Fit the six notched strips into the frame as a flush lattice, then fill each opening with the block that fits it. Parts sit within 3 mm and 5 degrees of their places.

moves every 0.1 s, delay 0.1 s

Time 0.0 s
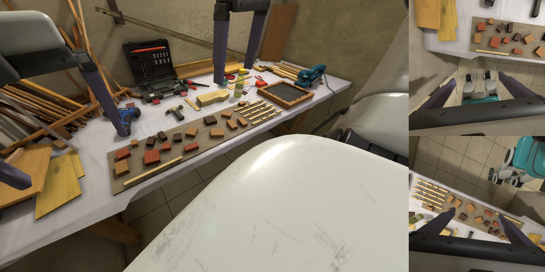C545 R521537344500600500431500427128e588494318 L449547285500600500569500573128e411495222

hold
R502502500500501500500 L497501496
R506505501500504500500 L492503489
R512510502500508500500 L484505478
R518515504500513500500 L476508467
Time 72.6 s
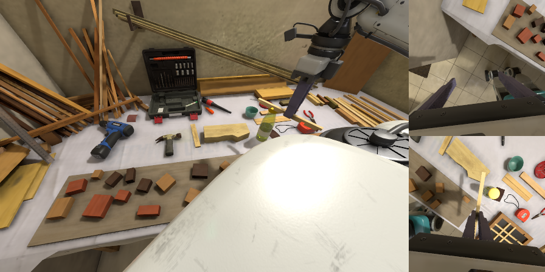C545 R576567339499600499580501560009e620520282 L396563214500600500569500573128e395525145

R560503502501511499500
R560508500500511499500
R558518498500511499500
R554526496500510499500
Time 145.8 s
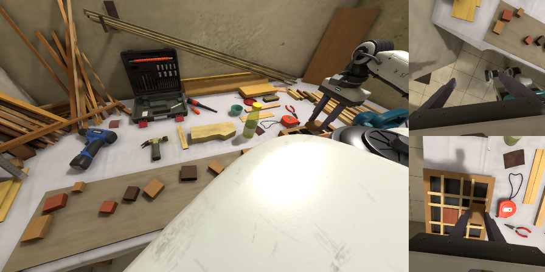C545 R624596361500600500476500597044e621538287 L396563214500600500569500573128e395525145

R507511504e499505504
R500507502
hold
hold
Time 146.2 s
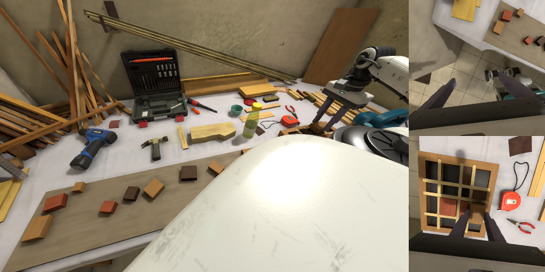C545 R628600362501600501475500597044e621540287 L396563214500600500569500573128e395525145

hold
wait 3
R500502500500499500500
R501504500
R501505500
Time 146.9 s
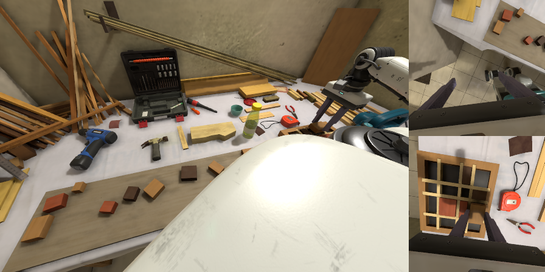C545 R628601362501600501474500597044e621540287 L396563214500600500569500573128e395525145

R501505500
R500506500
R500507500
R500505501
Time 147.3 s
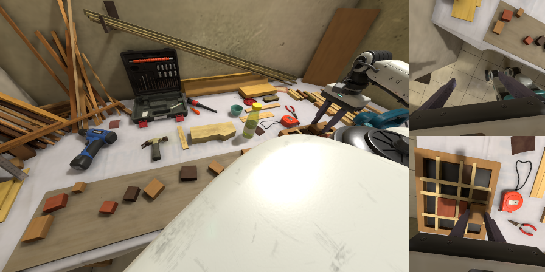C545 R628603362501600501474500597044e621540287 L396563214500600500569500573128e395525145

R499503502
R499504501
R499505501
R500505501
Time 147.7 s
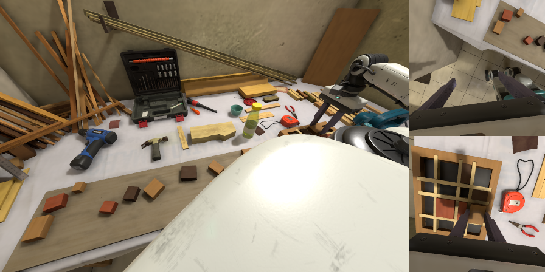C545 R628605363501600500474500597044e621541287 L396563214500600500569500573128e395525145

R500505501
hold
hold
R500501501500500500510
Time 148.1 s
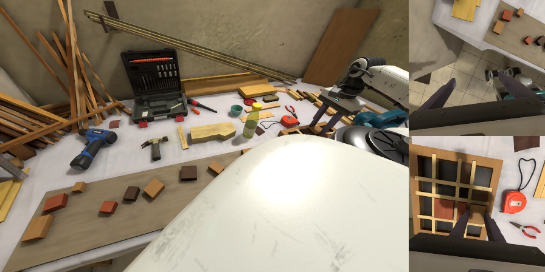C545 R628607363501600500474500597044e621541288 L396563214500600500569500573128e395525145

R500501501500500500503
R499500501
R500492498
R501484498
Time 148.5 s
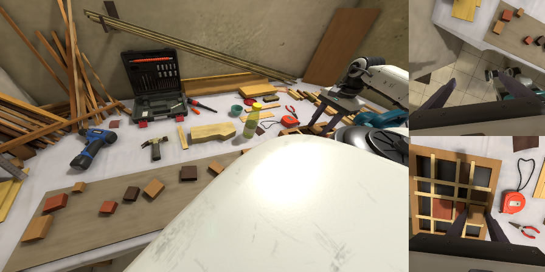C545 R628605363501600500474500597047e621540288 L396563214500600500569500573128e395525145

R500488500
R500496500
hold
hold
hold
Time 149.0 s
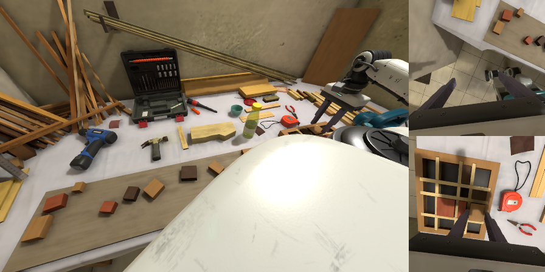C545 R628602363501600500474500597047e621539288 L396563214500600500569500573128e395525145

hold
R493496498
R484492494e502501494
R469493488500501500500e502504490
R457496483500502500505e503502486
